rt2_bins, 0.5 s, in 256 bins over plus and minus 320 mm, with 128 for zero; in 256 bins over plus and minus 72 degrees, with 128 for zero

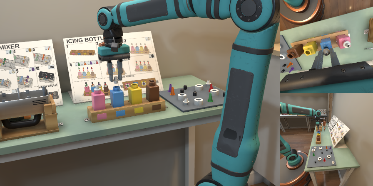R 519 40 153, 0 0 -100, 39 92 -1, 23. Camera -494 848 506, 70 -64 -31, -68 -73 -4

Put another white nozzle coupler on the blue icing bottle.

0 128 128 122 128 128 128 254
